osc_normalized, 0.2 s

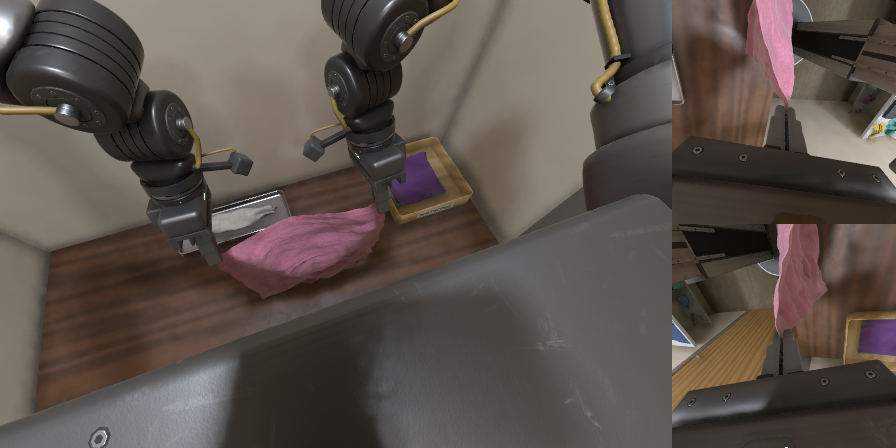R 331 -183 359, -36 -10 -93, 93 -1 -36, 2. L 334 102 360, -36 5 -93, -93 1 36, 2. Base. Camera 110 -21 792, 43 -16 -89, -34 -94 0

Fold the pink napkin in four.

[-0.071, -0.009, -0.041, 0.001, 0.043, -0.012, 0.95, -0.074, 0.000, -0.036, 0.004, 0.050, -0.006, 0.95, 0.000, 0.000, 0.000]
